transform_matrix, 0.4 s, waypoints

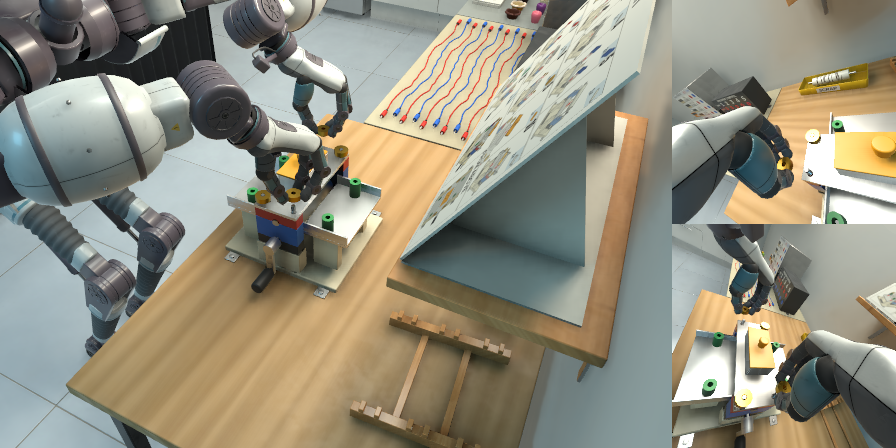R 730 -97 1001, 1 0 -100, 53 85 1, 15, tips 21 41 152, 34 77 154, 9 77 154. L 667 132 979, 1 0 -100, -80 -60 0, 15, tips 21 -40 152, 34 -76 154, 9 -75 154. Base. Camera 1121 -715 1607, -32 65 -68, 89 45 1
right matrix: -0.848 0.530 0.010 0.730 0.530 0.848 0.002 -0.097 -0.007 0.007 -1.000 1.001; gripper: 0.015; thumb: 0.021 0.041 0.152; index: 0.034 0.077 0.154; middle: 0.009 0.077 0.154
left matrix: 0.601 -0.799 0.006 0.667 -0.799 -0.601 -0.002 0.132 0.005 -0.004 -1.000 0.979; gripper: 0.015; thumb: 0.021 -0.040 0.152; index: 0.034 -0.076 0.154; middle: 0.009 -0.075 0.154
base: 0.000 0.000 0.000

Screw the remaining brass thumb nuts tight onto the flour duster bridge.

right matrix: -0.848 0.530 0.011 0.730 0.530 0.848 0.010 -0.098 -0.004 0.014 -1.000 1.000; gripper: 0.000; thumb: 0.024 0.067 0.142; index: 0.032 0.062 0.149; middle: 0.008 0.065 0.148
left matrix: 0.789 -0.615 0.001 0.669 -0.615 -0.789 0.002 0.110 -0.001 -0.002 -1.000 1.005; gripper: 0.001; thumb: 0.024 -0.063 0.144; index: 0.031 -0.061 0.149; middle: 0.008 -0.065 0.150
